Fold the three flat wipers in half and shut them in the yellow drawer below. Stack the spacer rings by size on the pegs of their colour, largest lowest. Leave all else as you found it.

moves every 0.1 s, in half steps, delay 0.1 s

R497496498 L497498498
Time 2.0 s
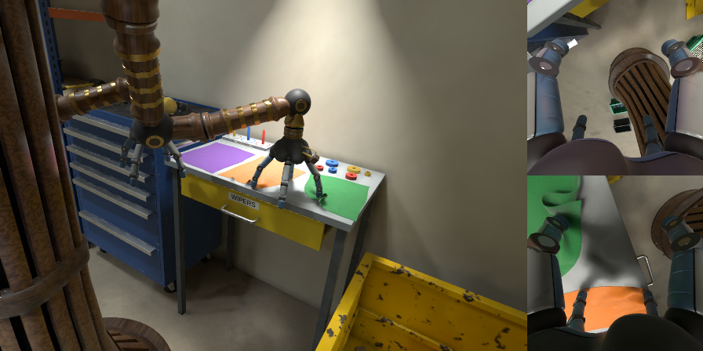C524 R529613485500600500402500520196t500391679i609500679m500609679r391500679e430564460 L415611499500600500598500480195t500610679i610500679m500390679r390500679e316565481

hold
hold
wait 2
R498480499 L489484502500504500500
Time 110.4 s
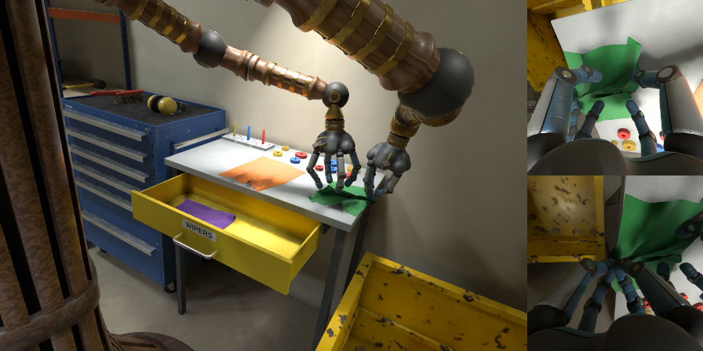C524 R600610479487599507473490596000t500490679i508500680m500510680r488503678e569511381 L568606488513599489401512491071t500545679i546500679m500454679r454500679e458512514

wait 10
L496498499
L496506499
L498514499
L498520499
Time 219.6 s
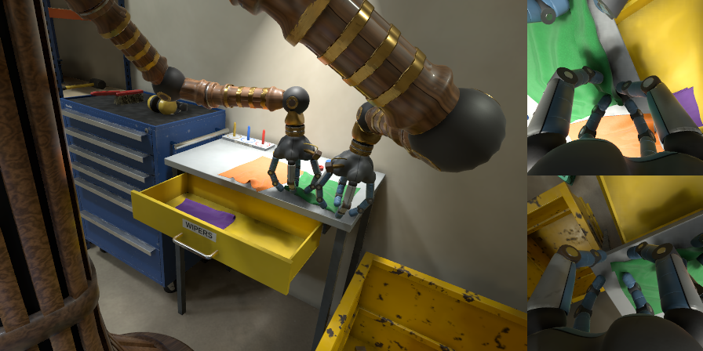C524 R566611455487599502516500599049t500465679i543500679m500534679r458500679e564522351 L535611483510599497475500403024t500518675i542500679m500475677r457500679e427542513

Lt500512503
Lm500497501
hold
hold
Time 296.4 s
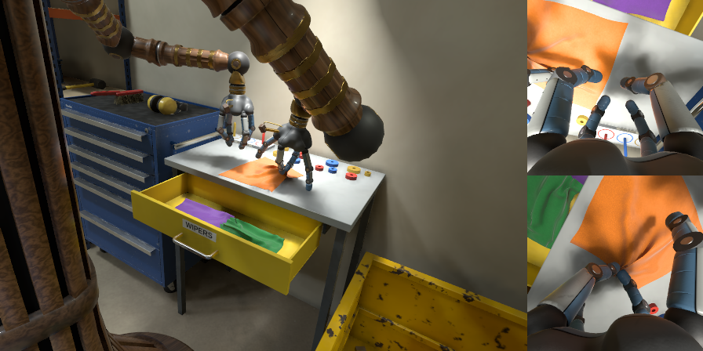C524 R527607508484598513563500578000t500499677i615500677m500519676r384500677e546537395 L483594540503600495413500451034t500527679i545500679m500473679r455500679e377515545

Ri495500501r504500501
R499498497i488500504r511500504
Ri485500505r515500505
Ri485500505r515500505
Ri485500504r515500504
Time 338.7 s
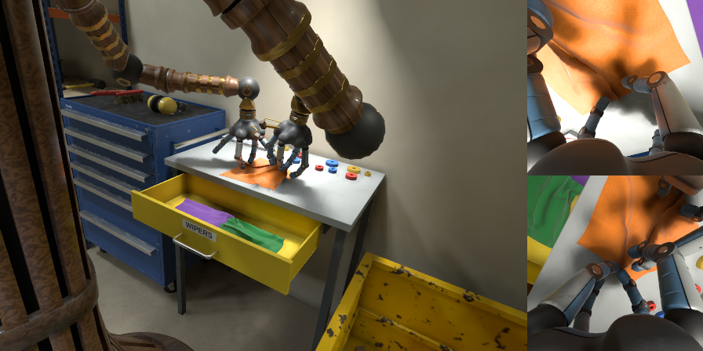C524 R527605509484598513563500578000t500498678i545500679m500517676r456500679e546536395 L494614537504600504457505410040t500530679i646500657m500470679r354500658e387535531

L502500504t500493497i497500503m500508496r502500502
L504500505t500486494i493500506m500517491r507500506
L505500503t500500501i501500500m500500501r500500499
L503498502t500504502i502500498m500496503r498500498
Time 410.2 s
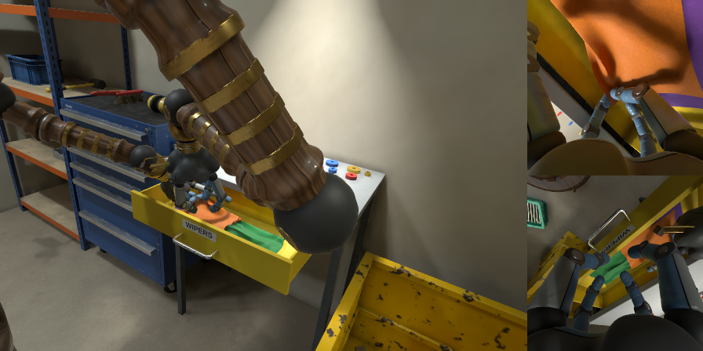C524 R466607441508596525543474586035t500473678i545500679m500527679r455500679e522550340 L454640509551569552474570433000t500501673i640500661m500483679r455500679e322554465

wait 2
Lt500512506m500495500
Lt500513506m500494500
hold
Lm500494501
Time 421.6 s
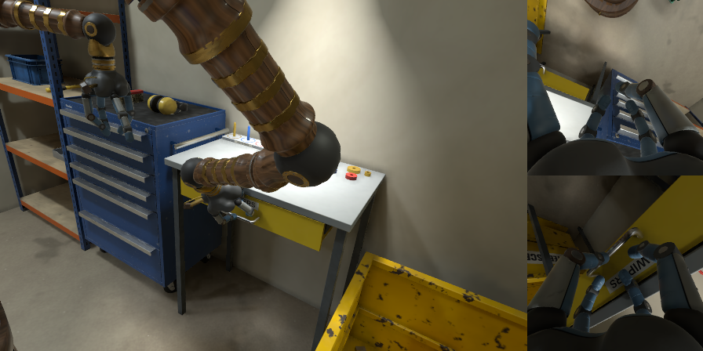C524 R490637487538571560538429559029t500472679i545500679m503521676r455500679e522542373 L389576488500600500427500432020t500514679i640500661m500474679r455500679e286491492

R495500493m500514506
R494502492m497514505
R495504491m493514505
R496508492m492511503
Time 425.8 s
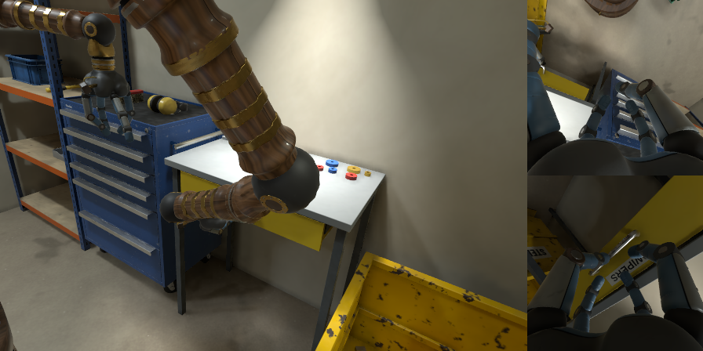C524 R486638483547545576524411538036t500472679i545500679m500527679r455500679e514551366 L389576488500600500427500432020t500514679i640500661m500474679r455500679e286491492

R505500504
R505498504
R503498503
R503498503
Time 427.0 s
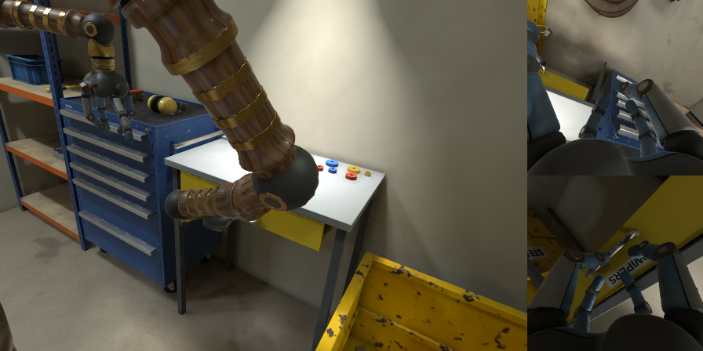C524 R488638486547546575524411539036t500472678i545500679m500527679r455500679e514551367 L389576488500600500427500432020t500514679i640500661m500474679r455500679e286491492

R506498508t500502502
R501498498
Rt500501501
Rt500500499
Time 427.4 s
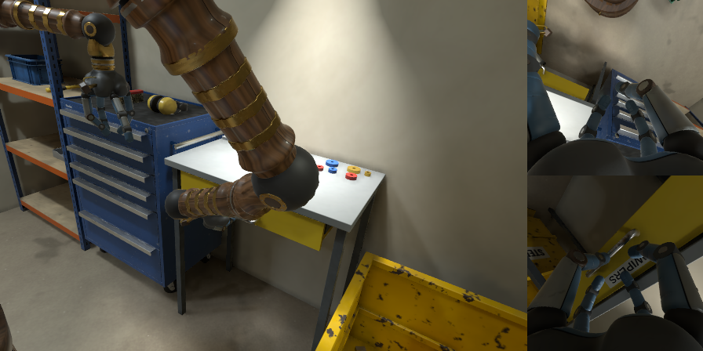C524 R488638486547546575525411539034t500474681i545500679m500527679r455500679e514550367 L389576488500600500427500432020t500514679i640500661m500474679r455500679e286491492

Rt500499497
Rt500497496
hold
R499496494
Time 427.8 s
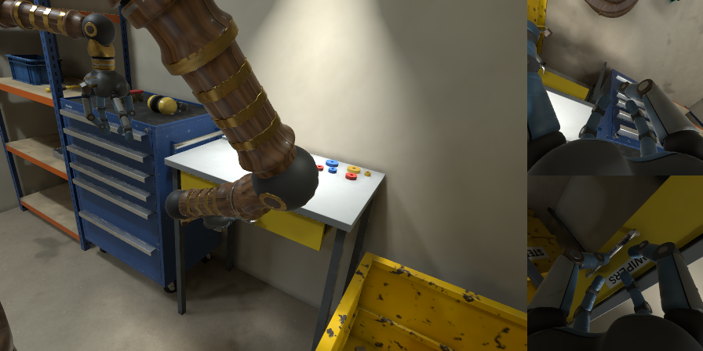C524 R489638487547546575524411539036t500472677i545500679m500527679r455500679e514551367 L389576488500600500427500432020t500514679i640500661m500474679r455500679e286491492

R495492483497500500500t500500502
R490484471495500503500t500501503
R489474463489500507500
R491466457484500507500
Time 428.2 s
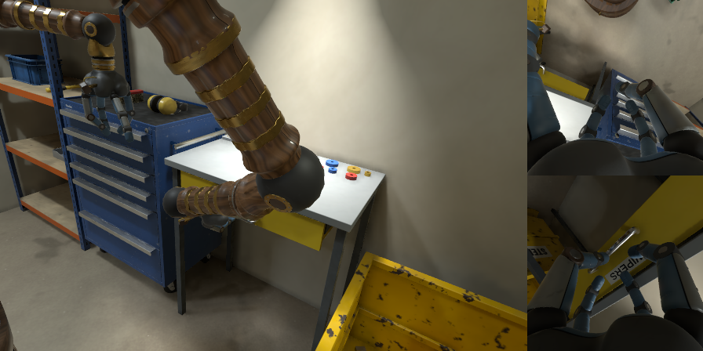C524 R487636482546549574526413541037t500471679i545500679m500527679r455500679e515550365 L389576488500600500427500432020t500514679i640500661m500474679r455500679e286491492

R500458462478496508500t500501500e549464491
R505454468475494508500e556452501
R509450474472492508500
R510448475471492507500
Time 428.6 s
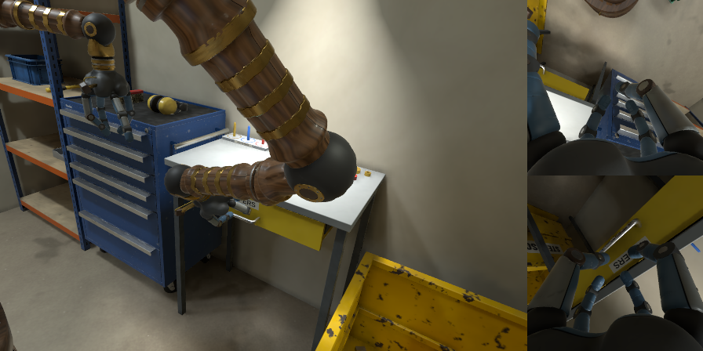C524 R486627474540563566529423556035t500473679i545500679m500527679r455500679e526543362 L389576488500600500427500432020t500514679i640500661m500474679r455500679e286491492

R512448476471492507500
R510448475472492508500
R512448476472492508500e541440516
R512448476471492507500e540438520
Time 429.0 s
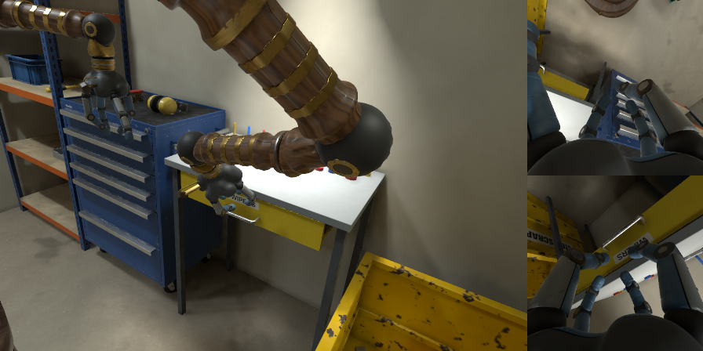C524 R488617469532578554529438573035t500473679i545500679m500527679r455500679e536531362 L389576488500600500427500432020t500514679i640500661m500474679r455500679e286491492

R516448480472492508500e539436519
R521448481474490510500
R527446486473490511500
R530446488473490511500
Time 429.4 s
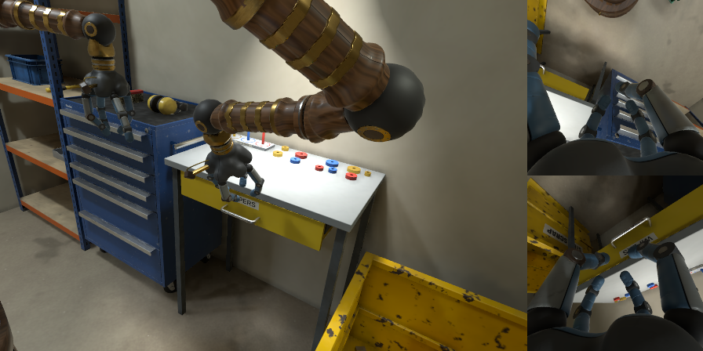C524 R492606464524589539526455585035t500473679i545500679m500527679r455500679e545518365 L389576488500600500427500432020t500514679i640500661m500474679r455500679e286490492

R532446490474490513500
R532446490474490513500e528432510
R533446488473490514500e523434513
R533446491473490514500e518440512
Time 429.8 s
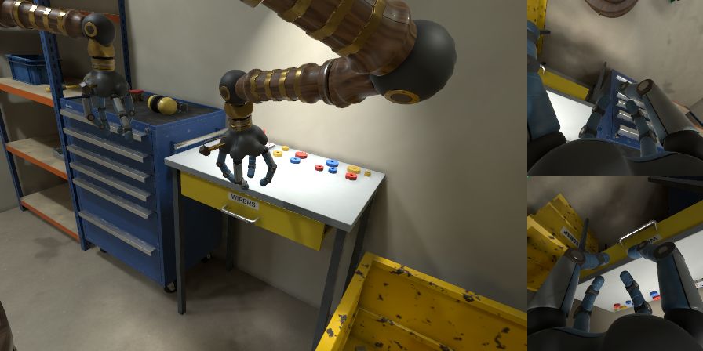C524 R498595461513596523522475594035t500473679i545500679m500527679r455500679e552503366 L389576488500600500427500432020t500514679i640500661m500474679r455500679e286491492

R533448491474490513500e514444514
R530450491477492512500e510450516
R523458493481494510500
R518468494485494509500
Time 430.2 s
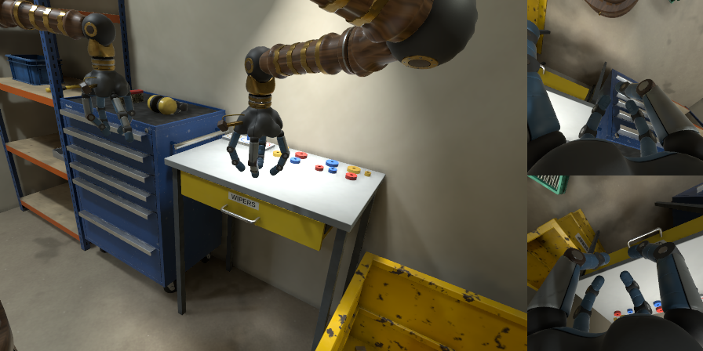C524 R504584459503600506517494598035t500473679i545500679m500527679r455500679e555491368 L389576488500600500427500432020t500514679i640500661m500474679r455500679e286490492

hold
R503494497
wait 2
Rt500499500i501500500m500501500
Rt500486505i511500503m500514505r489500503
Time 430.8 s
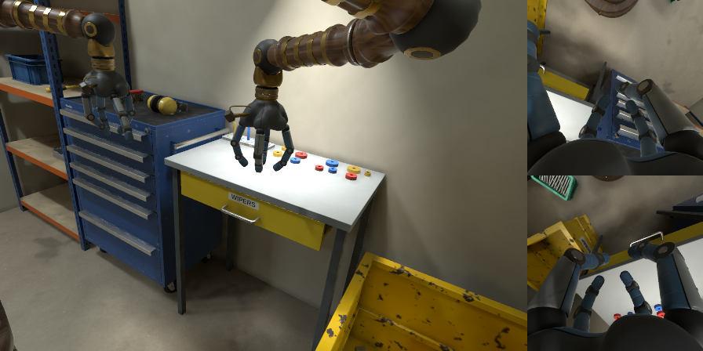C524 R506582458500600501515499599035t500473679i545500679m500527679r455500679e556488369 L389576488500600500427500432020t500514679i640500661m500474679r455500679e286490492

Rt500467507i528500504m500540507r468500505
Rt500436503i547500503m500565503r456500503
Rt500441497i548500498m500564496r456500498
Rt500463496i533500496r469500496
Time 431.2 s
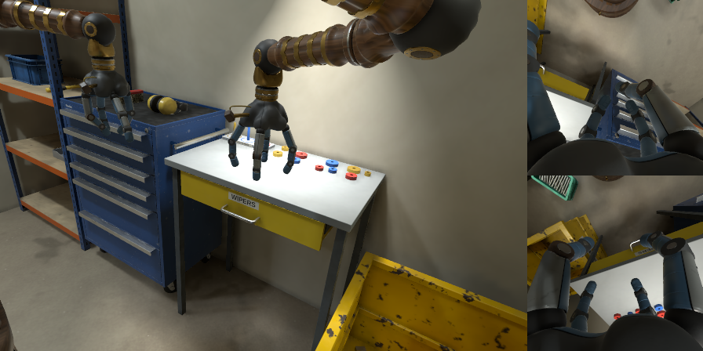C524 R506582458500600501515499599136t500422686i582500684m500577686r419500684e556488369 L389576488500600500427500432020t500514679i640500661m500474679r455500679e286490492

Rt500480495i520500495m500522494r478500495
Rt500489497r488500497
hold
Rt500495498
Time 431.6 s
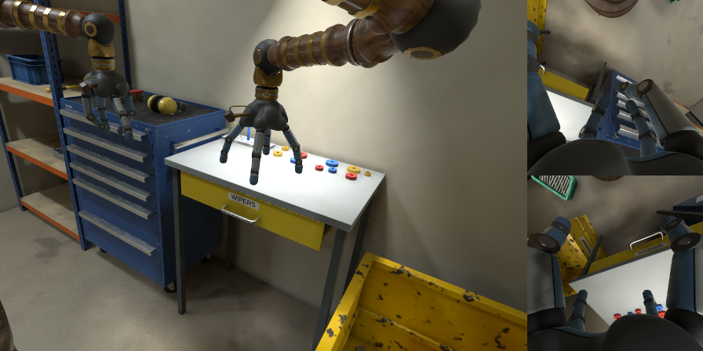C524 R506582458500600501515499599196t500392680i608500679m500609679r391500679e556488369 L389576488500600500427500432020t500514679i640500661m500474679r455500679e286490492

Rt500497499
Rt500500499 B503501502
B508502505
Rt500501500 B515504509
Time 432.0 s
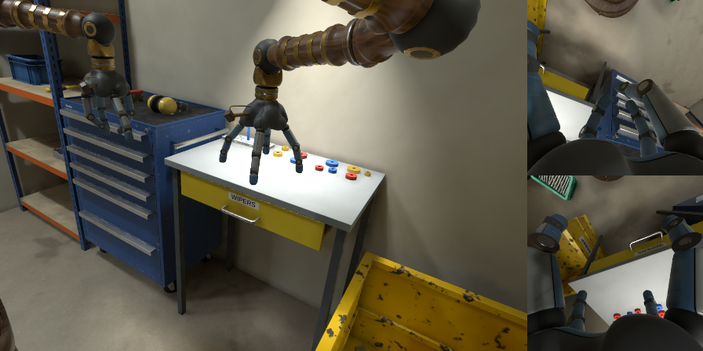C524 R506581459500600501515499599196t500389679i609500679m500609679r391500679e556488370 L389576489500600500427500432020t500514679i640500661m500474679r455500679e286490492

R502502501 B521506513
B526507517
B531508520
B536510522
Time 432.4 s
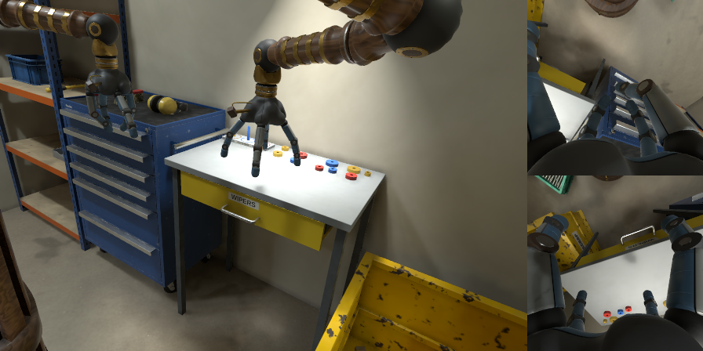C524 R505582474500600501511499599196t500390679i609500679m500609679r391500679e559488384 L387576498500600500430500428020t500514679i640500661m500474679r455500679e285491497

B539511525
B542512527
B545513529
B547513530
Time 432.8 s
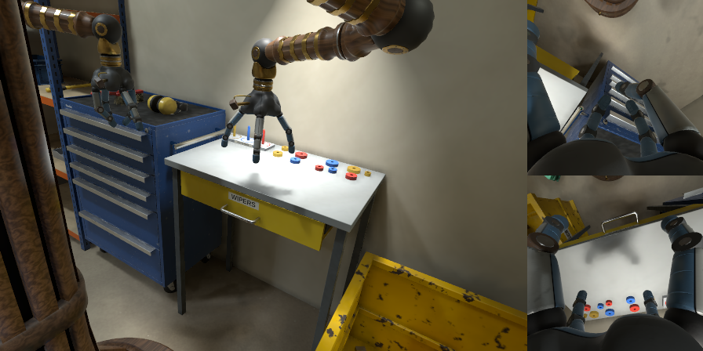C524 R503582499500600501503499600196t500390679i609500679m500609679r391500679e563488413 L383576514500600500436500423020t500514679i640500661m500474679r455500679e281491504

B548514531
B549514531
B548514531
B547513530
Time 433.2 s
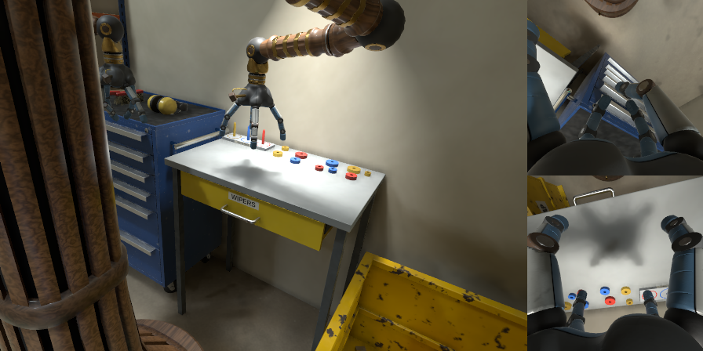C524 R498582526500600501494499600196t500390679i609500679m500609679r391500679e566488449 L378576531500600500443500418020t500514679i640500661m500474679r455500679e276490513

B545513529
B542512527
B539511525
R499498496500500500500 B535509522
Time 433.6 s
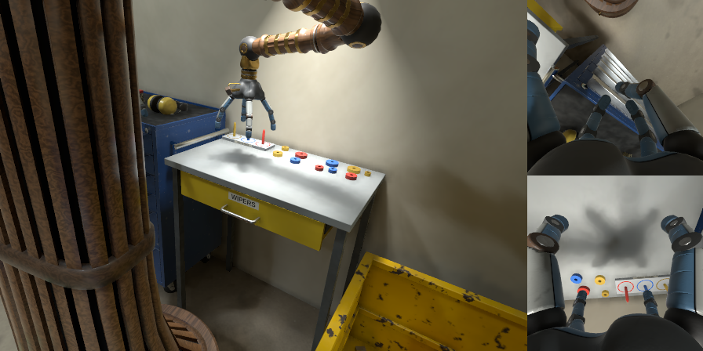C524 R489582557500600501485499599196t500390679i609500679m500609679r391500679e565488483 L369576550500600500451500413020t500514679i640500661m500474679r455500679e270490521

B530508520
R502498496 B525507516
B520506513
B514504509
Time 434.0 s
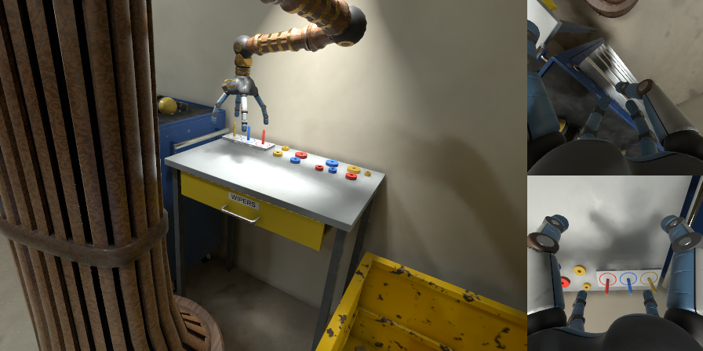C524 R483582574500600500479500598196t500390679i609500679m500609679r391500679e562488506 L364576561500600500456500410020t500514679i640500661m500474679r455500679e266490527

B508502505
hold
hold
hold
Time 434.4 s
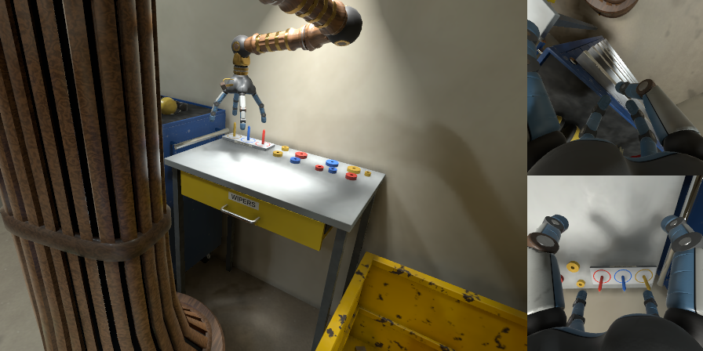C524 R481582578500600500478500598196t500390679i609500679m500609679r391500679e561488513 L362576563500600500457500410020t500514679i640500661m500474679r455500679e265490528

hold
hold
R508500498t500502500i498500500m500499500r502500500
R518500495t500508500i493500500m500493500r507500500
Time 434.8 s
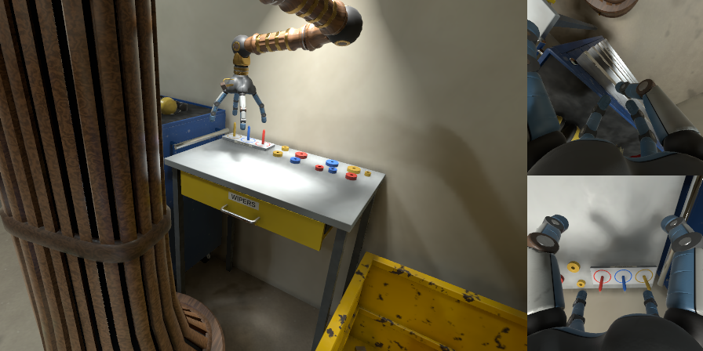C524 R482582578500600501478499598196t500390679i609500679m500609679r391500679e561488513 L362576563500600500457500410020t500514679i640500661m500474679r455500679e265490528

R528500489t500513500i488500500m500489500r512500500
R536500487t500511500i488500500m500489499r511500500
R537500488t500508500i489500500m500490499r511500500
R537500488t500505500i489500500m500489500r511500500
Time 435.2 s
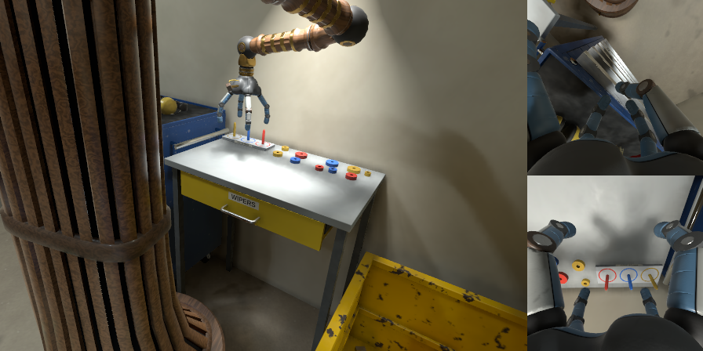C524 R488582576500600501478499598173t500404679i596500679m500597679r404500679e564488509 L362576563500600500457500410020t500514679i640500661m500474679r455500679e265490528

R535500489t500505500i489500500m500488500r511500500e514492483
R537500488t500506500i489500500m500488500r511500500
R537500488t500507500i488500500m500488500r511500500
R537500488t500508500i488500500m500488500r511500500
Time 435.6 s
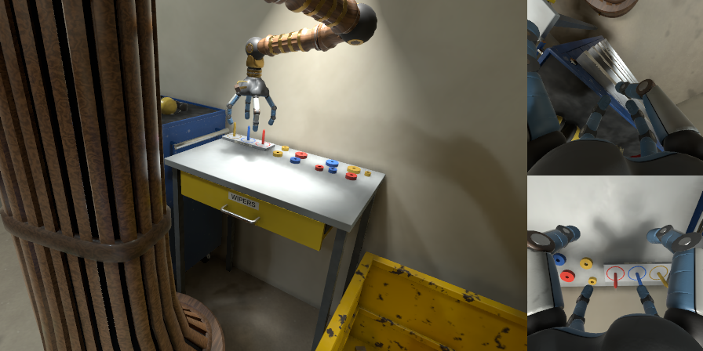C524 R496582574500600501478499598152t500411679i582500679m500582679r417500679e568487504 L362576563500600500457500410020t500514679i640500661m500474679r455500679e265490528

R535500489t500509500i488500500m500488500r512500500
R537500488t500509500i488500500m500488500r512500500
R537500488t500509500i488500500m500488500r512500500e511494482
R537502488t500509500i488500500m500488500r512500500e510490485
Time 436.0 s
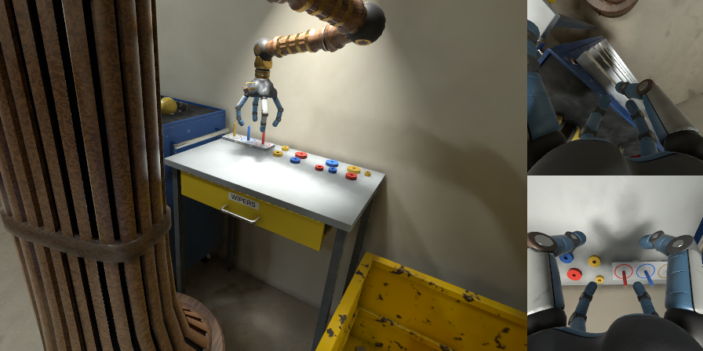C524 R504583572500600501478499598126t500422679i567500679m500568679r432500679e572486498 L362576563500600500457500410020t500514679i640500661m500474679r455500679e265490528

R535502489499500498500t500510500i488500500m500488500r512500500
R536500491t500511500i494500500m500489500r511500500
R536500491t500512500i495500500m500495500r506500500
R536502491t500512500i496500500m500497500r504500500
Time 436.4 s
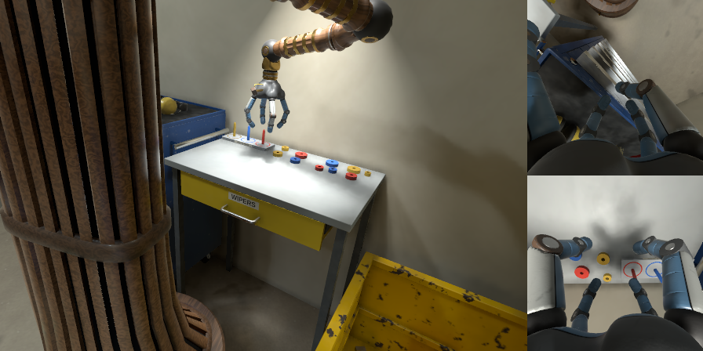C524 R512583571500600500478500598099t500435679i556500679m500554679r445500679e575484493 L362576563500600500457500410020t500514679i640500661m500474679r455500679e265491528

R536502491t500503500i498500500
R535504492t500505498i488500497m500489497r512500497
R536506494t500503500i499500500m500499500r501500500
R535506497t500504500
